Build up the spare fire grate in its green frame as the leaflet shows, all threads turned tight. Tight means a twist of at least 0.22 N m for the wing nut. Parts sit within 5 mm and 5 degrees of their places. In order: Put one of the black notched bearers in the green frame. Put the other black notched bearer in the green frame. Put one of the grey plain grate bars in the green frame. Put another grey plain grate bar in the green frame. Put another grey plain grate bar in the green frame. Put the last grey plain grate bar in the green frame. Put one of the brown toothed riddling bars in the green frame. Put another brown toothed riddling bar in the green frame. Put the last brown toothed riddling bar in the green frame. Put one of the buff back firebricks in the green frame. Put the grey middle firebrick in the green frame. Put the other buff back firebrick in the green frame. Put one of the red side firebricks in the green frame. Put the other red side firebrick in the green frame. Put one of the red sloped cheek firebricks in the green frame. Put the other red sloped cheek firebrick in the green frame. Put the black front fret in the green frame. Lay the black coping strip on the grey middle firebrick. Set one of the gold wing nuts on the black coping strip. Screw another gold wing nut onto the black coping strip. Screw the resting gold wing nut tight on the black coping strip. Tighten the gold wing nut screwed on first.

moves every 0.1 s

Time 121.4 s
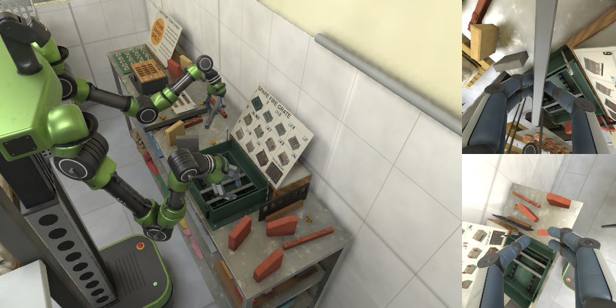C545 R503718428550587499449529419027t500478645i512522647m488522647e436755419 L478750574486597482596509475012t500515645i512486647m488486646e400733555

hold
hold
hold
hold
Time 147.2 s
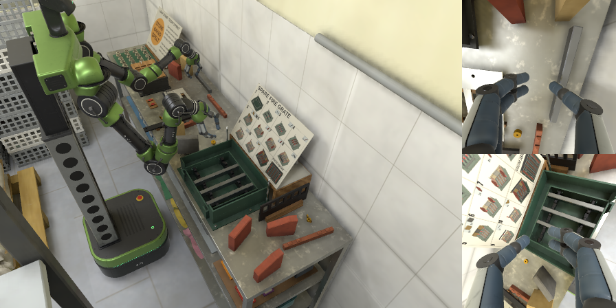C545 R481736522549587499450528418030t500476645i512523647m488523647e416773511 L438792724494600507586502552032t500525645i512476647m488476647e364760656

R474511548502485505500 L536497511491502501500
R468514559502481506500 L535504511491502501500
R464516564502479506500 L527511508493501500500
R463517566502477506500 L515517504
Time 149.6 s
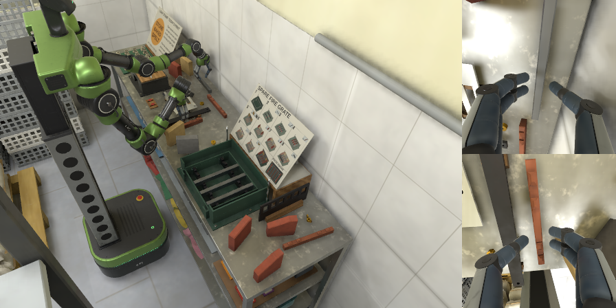C545 R431792615505600492554491417032t500475645i512524647m488524647e392778545 L451798728492600495587509549032t500525645i512476647m488476647e375743665

R499512499
R499506499
hold
hold
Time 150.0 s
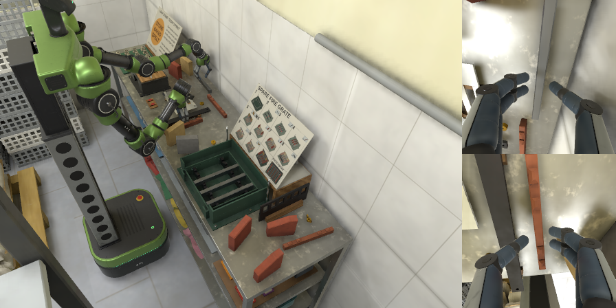C545 R431796616505600493554491417032t500475645i512524647m488524647e391779544 L451798728492600495587509549032t500525645i512476647m488476647e375743665

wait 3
R500499497 L499498498
L499498497
R500500497
hold
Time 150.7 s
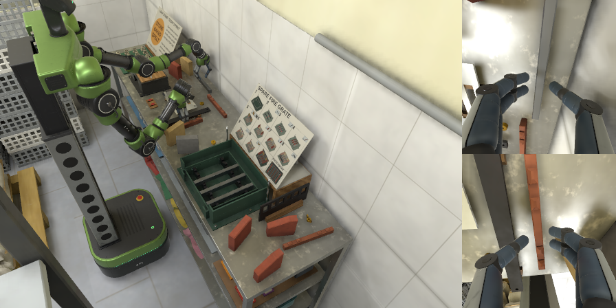C545 R431796615505600493554491417032t500475645i512524647m488524647e391779544 L451798728493600495587509549032t500525645i512476647m488476647e375743665

hold
hold
R500503499
R501507499 L499499499
R501514499 L500504498501501500500
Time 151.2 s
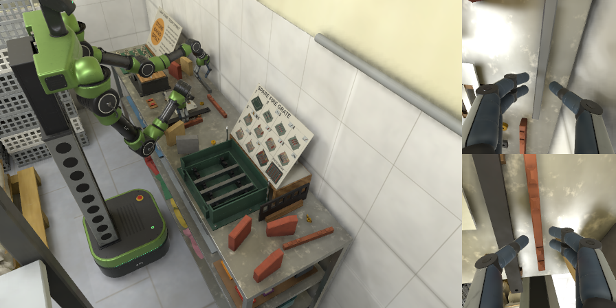C545 R431797615505600493554491417032t500475645i512524647m488524647e390779544 L451798728492600495587509549032t500525645i512476647m488476647e375744665

R501518499 L500510498501502500500
R500521499500501501500 L500518497
R500520499t500504500i500497500m500497500 L500521498t500497500i500503500m500504500
R500515498500500500500t500504499i500496499m500497499 L499519498t500496499i500503499m500504499
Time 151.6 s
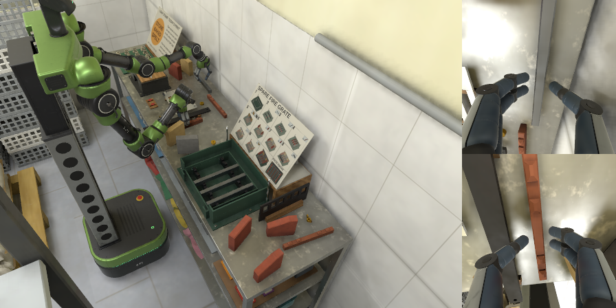C545 R432803615504600492554491416031t500475645i512523647m488524647e389780542 L451804728492600496588509548031t500525645i512477647m488476647e375744664

R500510498t500503500i500497500m500497500 L499513499t500498500i500503500m500503500
Rt500504499i500496499m500496499 L499507499t500496499i500504499m500504499
R499502499t500509497i500493498m500493498 Lt500492497i500507498m500507498
Rt500501500i500499500m500499500 Lt500499500i500501500m500501500
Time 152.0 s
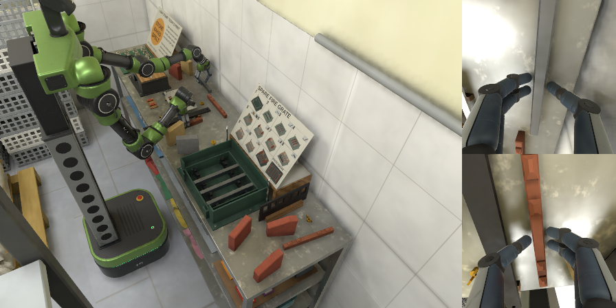C545 R432806615505600492554491417021t500481644i512519646m488519646e389780541 L451808728492600496588509548021t500520644i512481646m488482646e375743665

Rt500501501i500498501m500498501 Lt500496499i500503499m500503499
Rt500496502i500498501m500498501 Lt500505502i500502501m500502501
R500499499i500496501m500497501
Ri500495500m500496500 Li500502501
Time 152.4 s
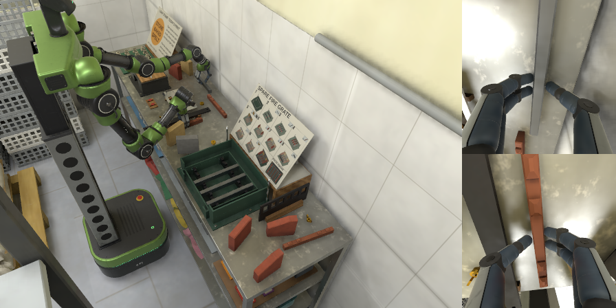C545 R432806615505600492554491417019t500480645i512516647m488516646e388780541 L451808728492600496588509548019t500520645i512484646m488484646e375743665

Ri500495500m500496500 Li500503501m500504501
Ri500500499m500495500 Li500504500m500499500
Rt500505499i500496498m500497499 Lt500496499i500502499m500503499
Rt500513495i500489495m500491496 Lt500488496i500508496m500509496
Rt500520491i500483493m500485493 Lt500480492i500514494m500515494
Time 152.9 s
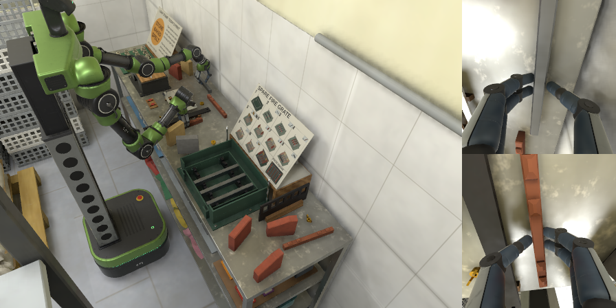C545 R432806615505600492554491417015t500482645i512514646m488514647e389780541 L451808728492600496588509548016t500519644i512486646m488486646e375743664

Rt500519491i500482493m500484493 Lt500481491i500515493m500516493
Ri500482493m500484493 Lt500483492i500516493m500516493
Lt500484493
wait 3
R499494499 L499493499
R499488499 L499487499
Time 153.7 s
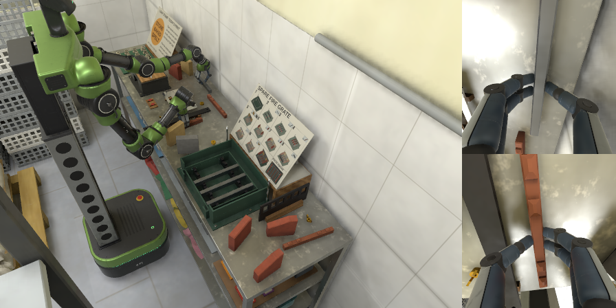C545 R432806615505600492554491417012t500484644i512513646m488513646e388780541 L451808728492600496588509547012t500516643i512487645m488487646e375743664

R499478499 L499477499
R499467499 L499466497500501500500
R499458498 L498459488500503500500
R499455498501501500500 L497455477500506500500
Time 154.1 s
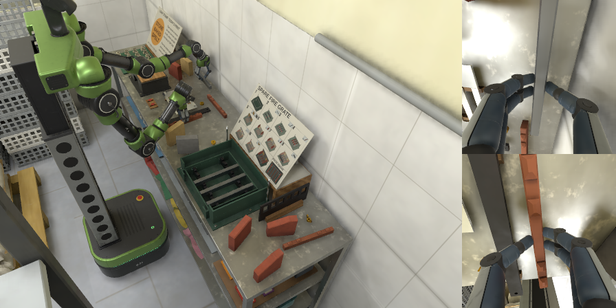C545 R432796615505600492554491417012t500484644i512513647m488513646e390779543 L451798726492600496588509546012t500516643i512487645m488487646e374745664

R499455498503502500500 L495461459500511500500
R499456497506503499500 L493468443500515500500
R500457495508505498500 L492478430500519500500
R502457490510507498500 L491483424500521500500
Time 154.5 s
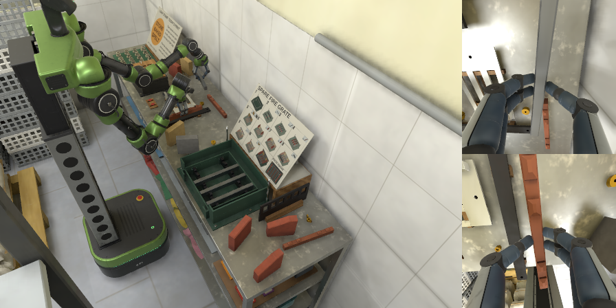C545 R432782615506600499551496414012t500484644i512513647m488513646e393778546 L450789708492600498595508530012t500516643i512487645m488487646e371755655

R507458481511511499500 L491487422500522501500
R513458471511515500500 L491490422500523501500
R520459458511520501500i500482491 L491494422499524501500
R526461447510524502500 L491497424499524500500
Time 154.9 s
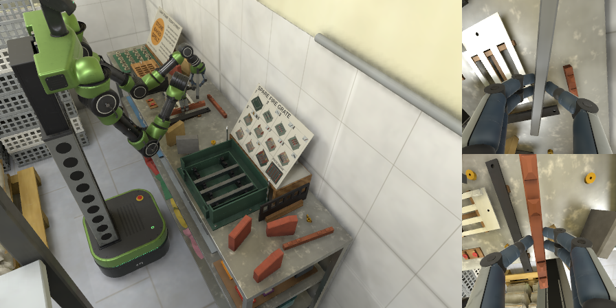C545 R437769605507599511534508406012t500484644i512513647m488513646e396778543 L447787682491600500600509503012t500516643i512487645m488487646e366765643

R530465440509528502500 L492501431499522500500
R532470436508529502500 L493503441499519500500
R532474435506530501500 L495505458499514501500
R532477434505531501500 L496506473499509501500
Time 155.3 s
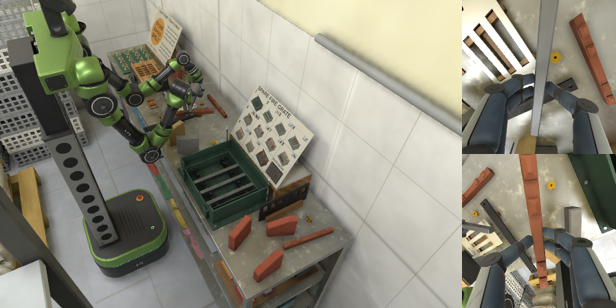C545 R449759584509598518500518402012t500484644i512513646m488513646e400779534 L445788663491600502598509482012t500516643i512487645m488487646e362771634

R532480434503532501500 L498504487
R533482434503532500500
R533484433501532500500
R534485433501532500500
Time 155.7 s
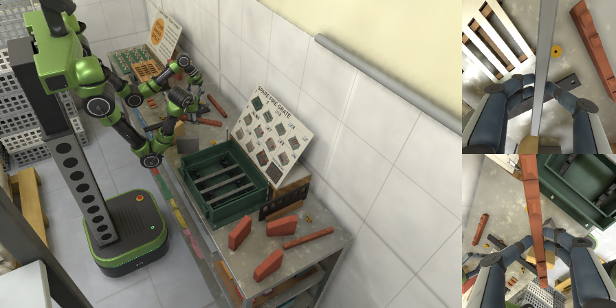C545 R461754561515597517464521409012t500484644i512513646m488513646e404779526 L445790661491600501598509480012t500516643i512487645m488487646e361771633

R534487432499532501500
R534488433499532501500
R534490433498532502500
R534492435497531503500
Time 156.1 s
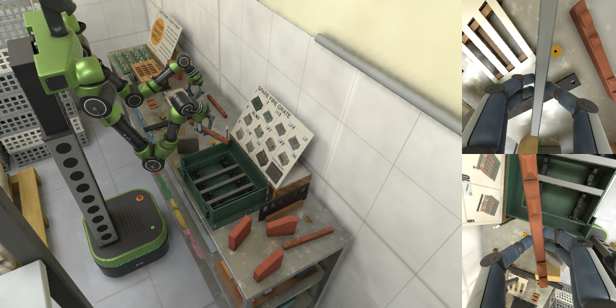C545 R473751538518598510432520429012t500484644i512513646m488513646e410777519 L445790661491600501598509480012t500516643i512487645m488487646e361771633

R531495441497527504500
R526498450497523504500t500517493i500481491
R518501464498516502500
R511502476498511500500
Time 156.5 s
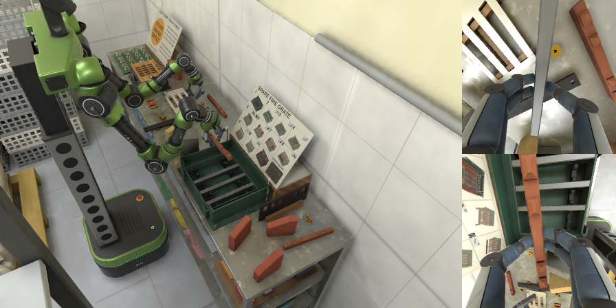C545 R482752522515599504416515448012t500483644i512512646m488513646e415774514 L445790661491600501598509480012t500516643i512487645m488487646e361771633

R504501488
hold
hold
hold
hold
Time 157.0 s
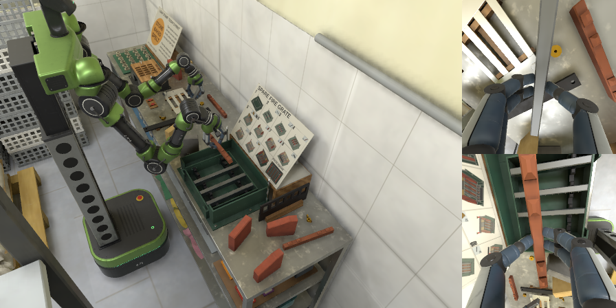C545 R483753520515599502414514451012t500483644i512512646m488513646e415774513 L445790661491600501598509480012t500516643i512487645m488487646e361771633

hold
hold
R496496502 L497497502
hold
hold
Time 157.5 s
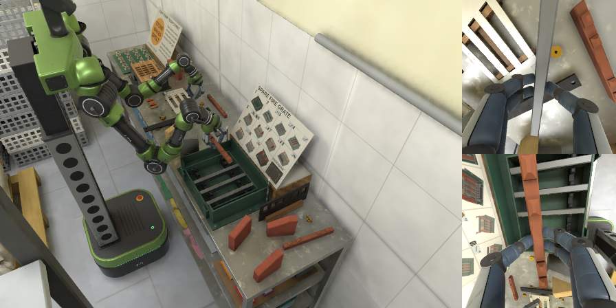C545 R483753520515599502414514451012t500483644i512512646m488513646e414774513 L445790662491600501598509480012t500516643i512487645m488487646e361771633

hold
hold
R498495500
R498491500e503494501 L498492500e502495501
R498484500e503486501 L498484500e502487501
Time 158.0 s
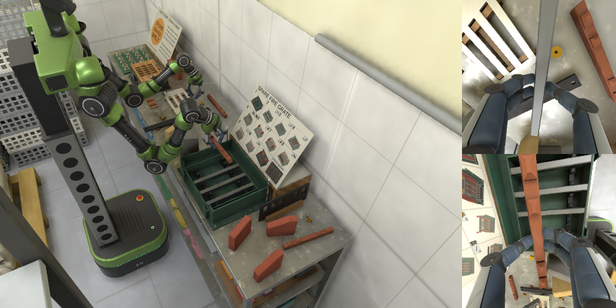C545 R483752520515599502414514451012t500483644i512512646m488513646e415774513 L445790662491600501598509480012t500516643i512487645m488487646e361771633

R497474500e504478501 L498474500e502478501
R497467500e506471500 L498467500e503473501
R497464500e508469500 L498464500e504471502
R497467500e506471501 L498467500e503472501
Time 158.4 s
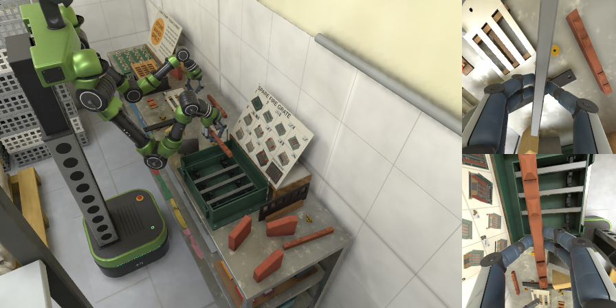C545 R483743520516599502414514451012t500483644i512512646m488513646e416766513 L445780662491600502598509480012t500516643i512487645m488487646e362763633

R498470500e504472501 L498470500e503473501
R498474501e500475501 L498475500e501474500
R498480501e497479501 L498481500e499477500
hold
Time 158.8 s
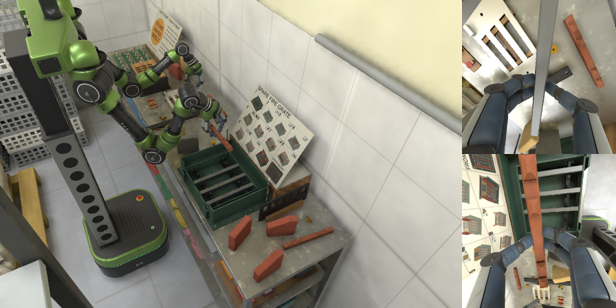C545 R483735520515599502414514451012t500483644i512512646m488513646e415757513 L445773662491600501598509480012t500516643i512487645m488487646e362755633

R497494500
hold
hold
hold
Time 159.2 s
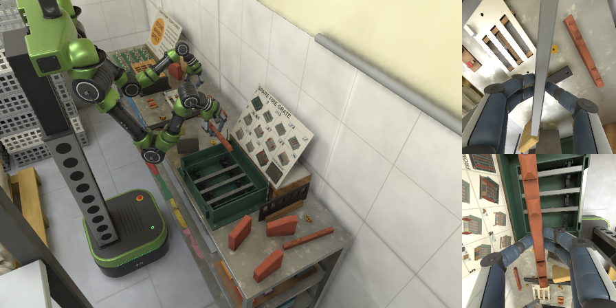C545 R483736520515599502414514451012t500483644i512512646m488513646e414756513 L445773662491600501598509480012t500516643i512487645m488487646e361754633

hold
B500498500
B500490500
Ri500480490m500485494 B500479500
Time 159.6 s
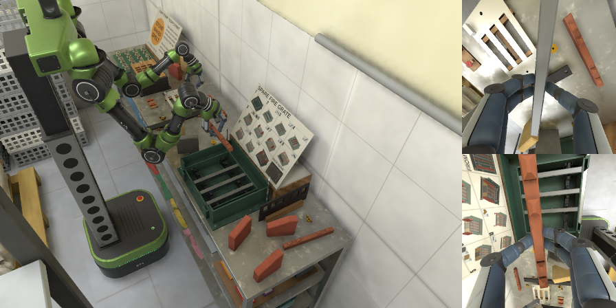C545 R484735519516599502414514450012t500483644i512512646m488513646e415756512 L445773660491600501598509480012t500516643i512487645m488487646e362754632

R499497497 B500468500
B500458499
B500450499
B499443499
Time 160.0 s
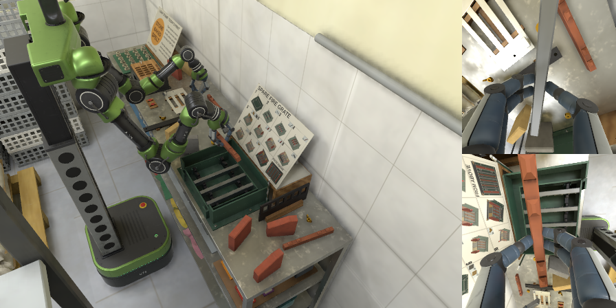C545 R493735503515599502414514451012t500483644i512512646m488513646e423756498 L455773644491600501597509480012t500516643i512487645m488487646e370754618

B499438500
B500435500
L498496500 B500435500
B500437499
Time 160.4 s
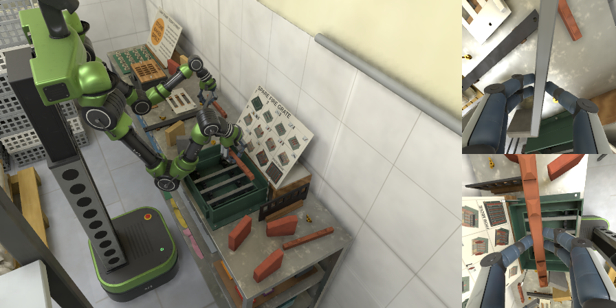C545 R506735479515599502414514451012t500483644i512512646m488513646e435756475 L468773620491600502597509480012t500516643i512487645m488487646e382754595

B500440499
B500445499
B499452500
L497496502500500499500 B500461500
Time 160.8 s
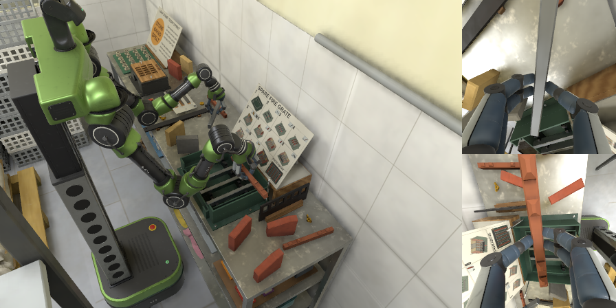C545 R515736461515599502414514451012t500483644i512512646m488513646e446756455 L478773602491600502597510480012t500517643i512487645m488487646e394754574

B500471500
B500482500
hold
hold
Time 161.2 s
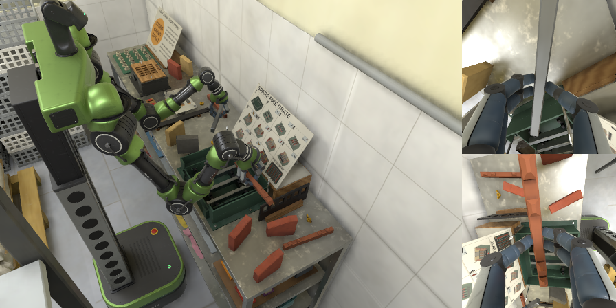C545 R519736454515599502414514451012t500483644i512512646m488513646e451756447 L482772595491600502597509480012t500517643i512487645m488487646e397754567

hold
hold
L499496497
hold
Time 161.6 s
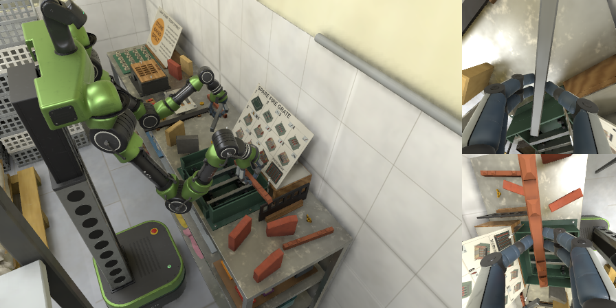C545 R519735454515599502414514451012t500483644i512512646m488513646e450756447 L481773596491600502597509480012t500516643i512487645m488487646e397754567

hold
hold
hold
L497495501i500515494m500516493
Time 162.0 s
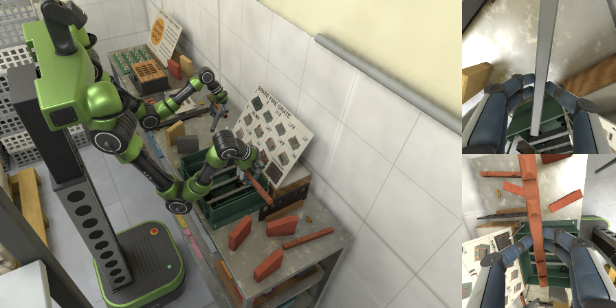C545 R519735454515599502414514451012t500483644i512512646m488513646e450756447 L481773595491600502597509480012t500516643i512487645m488487646e397754567

L498491500
L498485499
L499475499
L498467499
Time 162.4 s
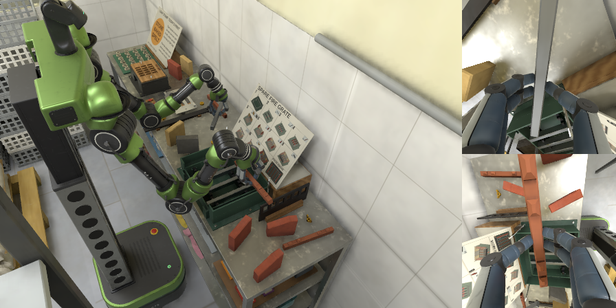C545 R519735454515599502414514451012t500483644i512512646m488513646e450756447 L481768595491600502597509480012t500517643i512487646m488487646e398753567

L497460493500503500500
L496459482500507500500
L494464461500514500500
L491473440500521500500
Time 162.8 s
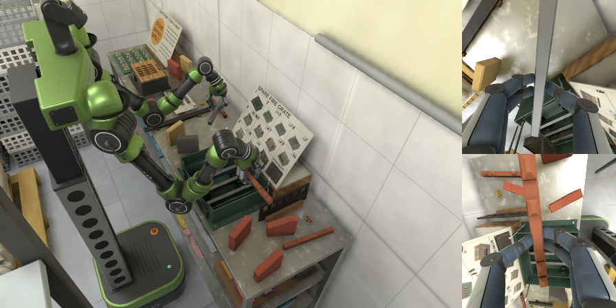C545 R519735454515599502414514451012t500483644i512512646m488513646e450756447 L481756587492600503595509470012t500517643i512487646m488487646e403750567

L489482426500526500500
L489488421500529500500
L489492421499530500500
L489495421499531499500
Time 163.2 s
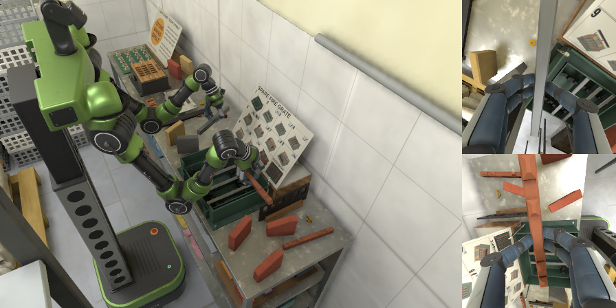C545 R519735454515599502414514451012t500483644i512512646m488513646e450756447 L478753561493600506580509440012t500517643i512487646m488487646e403752558

L488499421498530498500
L488504423499529497500
L490519434499526499500
L492535449500521502500
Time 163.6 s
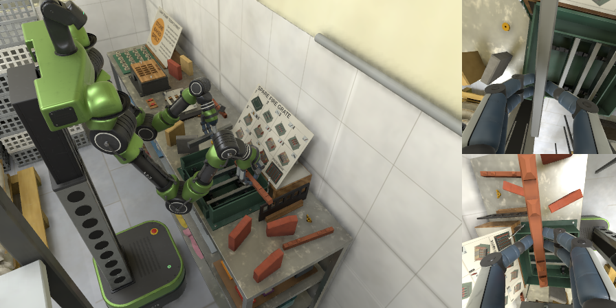C545 R519735454515599502414514451012t500483644i512512646m488513646e450756447 L475757536497600507556507417012t500517643i512487646m488487646e401754548

L494555471500513503500
L496565487
L497566498
Rt500517493i500480489 L498557501
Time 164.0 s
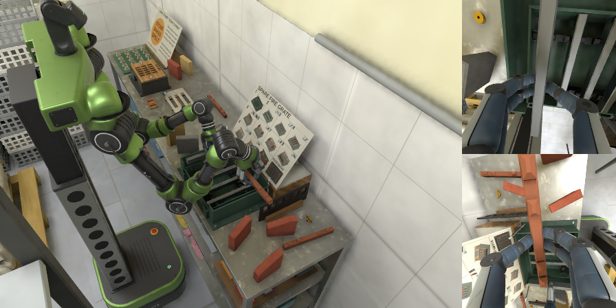C545 R519735454515599502414514451012t500483644i512512646m488513646e450756447 L474779530495600507548509413012t500517643i512487646m488487646e392759545

L498542501
L498526501
L498512500
hold
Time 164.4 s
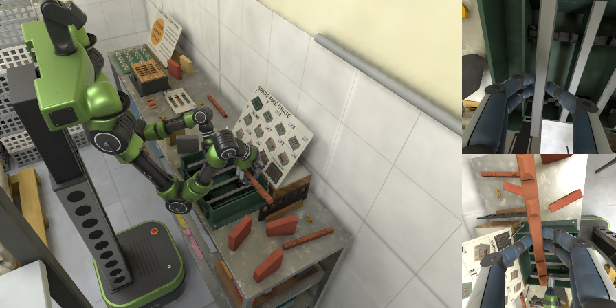C545 R519735454515599502414514451012t500483645i512511646m488512646e450756447 L474788530495600507549509413012t500517643i512487646m488487646e387761545

hold
hold
hold
L497500500
L496504500499501499500
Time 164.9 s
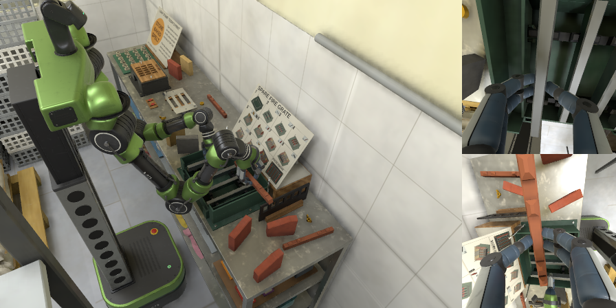C545 R519735454515599502414514451012t500483645i512511646m488512646e450756447 L474789530496600507549509413012t500517643i512487646m488487646e386761545

L496508500
L498508501498500500500
L500505502499500501500
L501503502
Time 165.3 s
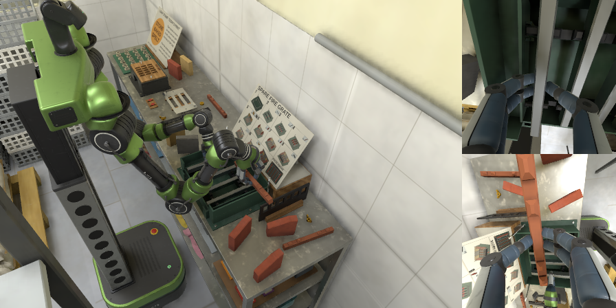C545 R519735454515599502414514451012t500483645i512511646m488512646e450756447 L474793530495600506548507413012t500517643i512487646m488487646e385762546

L501502501501500498500
L499503500502500497500
L498503500502500496500
L498504500
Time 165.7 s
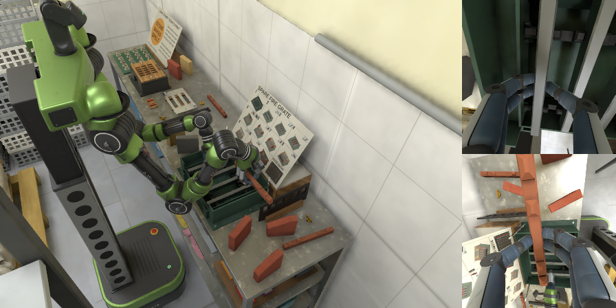C545 R519735454515599502414514451012t500483645i512511646m488512646e450756447 L474795530497600507548508413012t500517643i512487646m488487646e384762546

L498506500504500501500
L499508499508500504500
L499507499510500505500
L499504499509500504500
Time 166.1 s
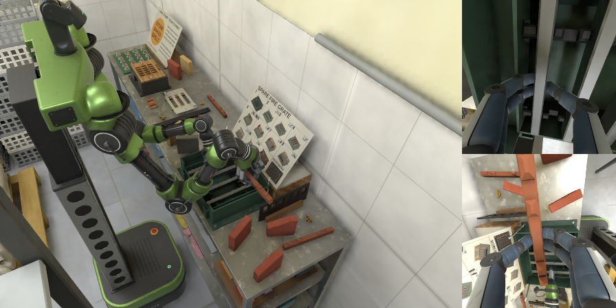C545 R519735454515599502414514451012t500483645i512511646m488512646e450756447 L474798530494599515548515414012t500517643i512487646m488487646e385762544

L499501499506500503500
Lt500484494i500516493
hold
Ri500481491
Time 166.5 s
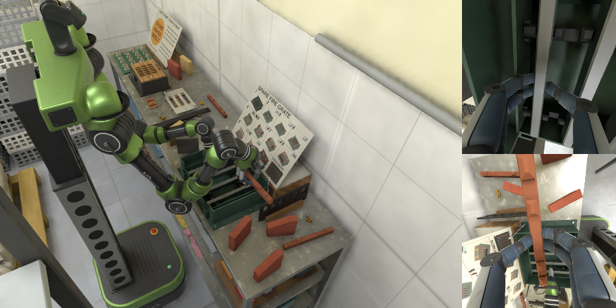C545 R519735454515599502414514451012t500483645i512511646m488512646e450756447 L474799530492598520547521415012t500517644i512487646m488487646e387761543

hold
L498502501t500488496i500512495m500512495
Lt500496499i500504499m500504499
L498503501t500501500i500499500m500499500
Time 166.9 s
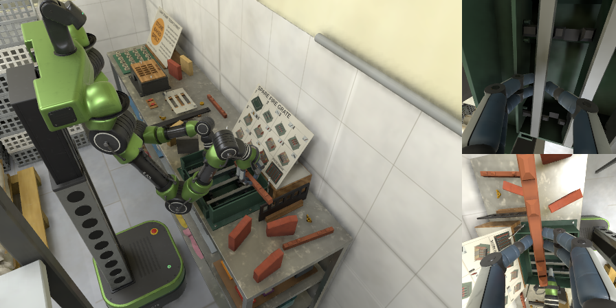C545 R519735454515599502414514451012t500483645i512512646m488512646e450756447 L474799530492598520547521415013t500517644i512486647m488486646e387761543

Lt500502500i500498500m500498500
Lt500503500i500499499m500499499
hold
L498500500
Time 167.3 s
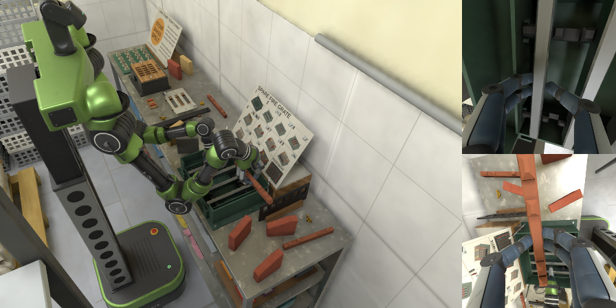C545 R519735454515599502414514451012t500483645i512512646m488512646e450756447 L474799530491598520547522415018t500519644i512484646m488485646e387761543

Lt500499500
R497496502500499500500 L498500500t500497500
R494497507500496500500
R489500516500491501500 L499499499m500499500
R479504532500481500500 L499492499
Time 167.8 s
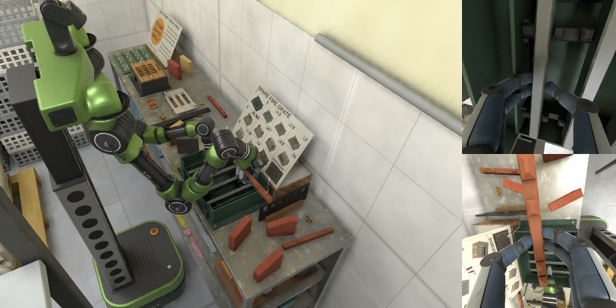C545 R518736456515599503416514447012t500483645i512512646m488512646e450757448 L475799530491598520547522415017t500517644i512484646m488484646e387761543

R471509547500473499500 L498481500t500503500i500496500m500496501
R464513557500466499500 L498461500t500506501i500492500m500492501
R462517562500463499500 L498445503500499500500t500506501i500491500m500492501
R461520563500462499500 L499438514499495500500t500505501i500495500m500495500
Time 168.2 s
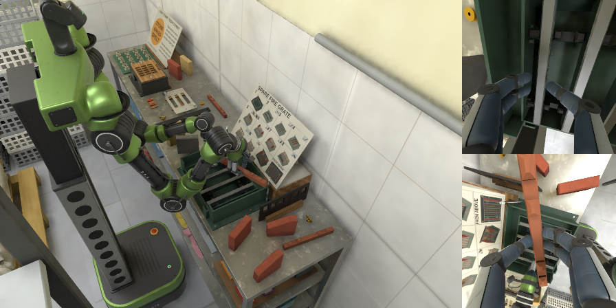C545 R509740471514599506436514425012t500483645i512512646m488512646e442760453 L474792530492598520547521415025t500521644i512479646m488479646e389760543

R462522563499462499500 L500442529499489500500t500503501
R463525562498462499500 L500456549499482500500
R463527561497462499500 L501470564499476500500
R465530557496464499500 L501481573499473499500
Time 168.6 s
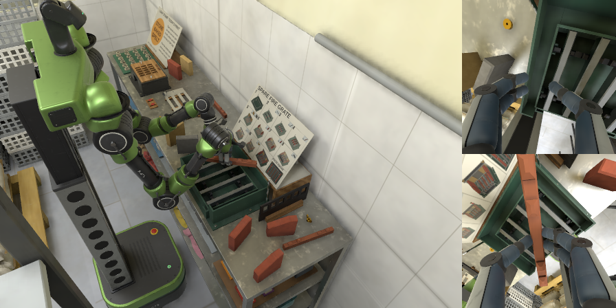C545 R495750494511599510480512403012t500483645i512512646m488512646e432764458 L475773543489598517562520424032t500524645i512475646m488476646e395758547

R468531553496467499500 L500487576499472499500
R472531546495471499500 L500492576499472499500
R475531540494474500500 L500494576499472499500
R478532534494477500500 L500496576499472498500
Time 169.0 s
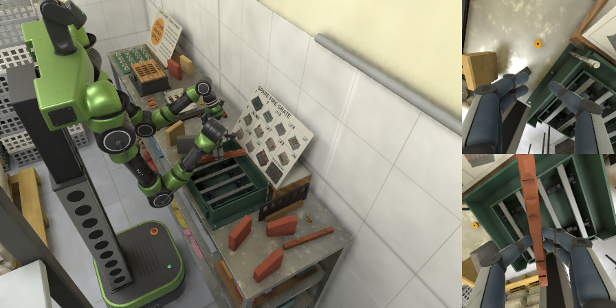C545 R485762511509599507517505402012t500482645i512511646m488512646e426765461 L475769569485598510584518448032t500525645i512475646m488476646e396756557

R482532529494480500500 L501497576500472498500
R485531524494483501500 L500500576500473498500
R488531519493485501500 L500501576500474498500
R490531514493487502500 L500503576500474498500
